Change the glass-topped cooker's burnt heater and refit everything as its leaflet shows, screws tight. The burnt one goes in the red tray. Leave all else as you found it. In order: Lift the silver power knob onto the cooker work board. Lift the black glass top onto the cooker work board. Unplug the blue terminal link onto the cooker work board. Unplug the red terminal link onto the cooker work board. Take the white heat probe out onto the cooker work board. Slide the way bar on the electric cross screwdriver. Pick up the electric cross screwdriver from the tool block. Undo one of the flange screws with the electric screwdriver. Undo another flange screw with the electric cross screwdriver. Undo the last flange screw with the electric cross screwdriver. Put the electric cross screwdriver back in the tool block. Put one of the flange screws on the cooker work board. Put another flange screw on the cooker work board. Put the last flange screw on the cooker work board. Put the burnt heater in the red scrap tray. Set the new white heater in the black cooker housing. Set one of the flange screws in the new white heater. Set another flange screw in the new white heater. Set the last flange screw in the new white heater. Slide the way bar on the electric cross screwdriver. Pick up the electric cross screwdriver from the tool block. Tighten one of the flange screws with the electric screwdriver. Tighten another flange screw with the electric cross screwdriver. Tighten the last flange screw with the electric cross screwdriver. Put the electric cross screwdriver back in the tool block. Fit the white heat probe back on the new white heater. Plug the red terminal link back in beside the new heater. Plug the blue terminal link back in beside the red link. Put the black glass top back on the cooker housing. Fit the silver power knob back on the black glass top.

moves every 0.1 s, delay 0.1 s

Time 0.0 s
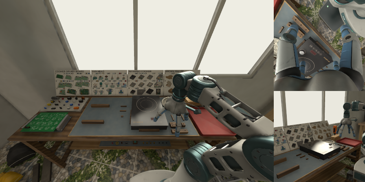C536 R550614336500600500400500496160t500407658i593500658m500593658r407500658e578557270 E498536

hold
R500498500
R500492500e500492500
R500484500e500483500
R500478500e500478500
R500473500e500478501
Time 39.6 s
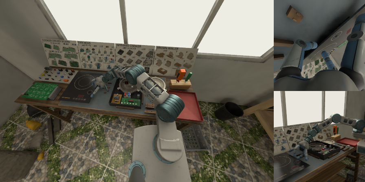C555 R401676387428569509432427509027t500477658i624500638m500523658r376500638e498597345 E503555

R504449498498499487500t500502499m500496499e499473491
R512448496497500485500t500510495i498500502m500484493r502500502
R527458493497500485500t500503499i500500499m500495498r500500499
R541474488498500486500t500510495i498500502m500485492r502500502
R549489485498499488500t500497502i501500499m500503502r499500499
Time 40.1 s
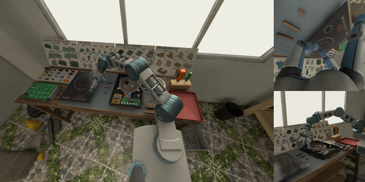C555 R411653385446584506417445511012t500483655i623500639m500514654r377500639e500581341 E503555

R553496484497499489500t500505498i498500501m500491496r502500501
R554499484497499490500t500496502i501500499m500506503r499500499
R554500483497499490500t500505498i498500502m500493497r502500502
R555500483497500490500t500497502i501500499m500505503r499500499
R554500483497500489500t500503499i496500503m500495498r504500503
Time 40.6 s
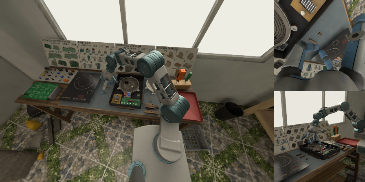C555 R439651376462592502408462512004t500487654i622500640m500509652r378500640e515568334 E503555

R554499484498499489500t500495503i502500498m500509505r498500498
R554499484498499490500
R554501484497500490500
R553503484497500490500e525492487
R548512485497499490500
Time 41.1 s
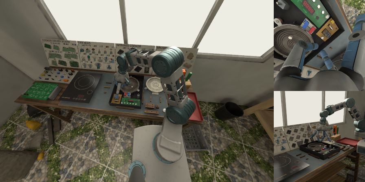C555 R468651368478598499403478513016t500482657i624500638m500517657r376500638e530560326 E503555

R538526488498499492500
R523535493
R510533497499500498500
R503523499
R500511500
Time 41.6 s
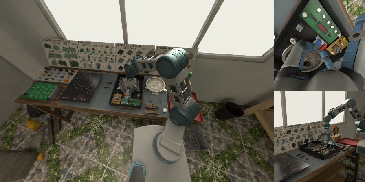C555 R482665363487599496402488513017t500482657i624500638m500518657r376500638e535560324 E503555

hold
hold
R500508500
R499516500
R499519500
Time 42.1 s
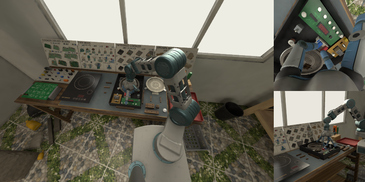C555 R482669363487599496402488513017t500482657i624500638m500518657r376500638e533561326 E503555

R500517500
R501511500
hold
Rm500502501
Rt500504500
hold
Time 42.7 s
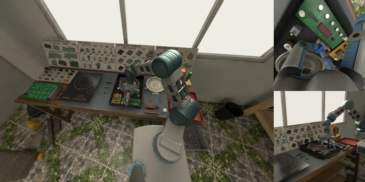C555 R482675363487599496402487513016t500482657i624500638m500517657r376500638e531564328 E503555

Rt500504500
Rt500504500
Rt500504500
Rt500500499m500501500
R499501500t500510494i497500503m500483491r503500503
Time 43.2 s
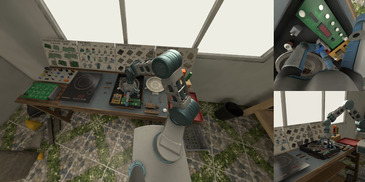C555 R482675363487599496402487513011t500487658i624500638m500517657r376500638e531564328 E503555

Rt500520486i493500506m500468478r507500506
Rt500528480m500459468
Rt500527481i493500505m500461469r507500505
Ri493500505r507500505
Rt500526482i493500505r507500505
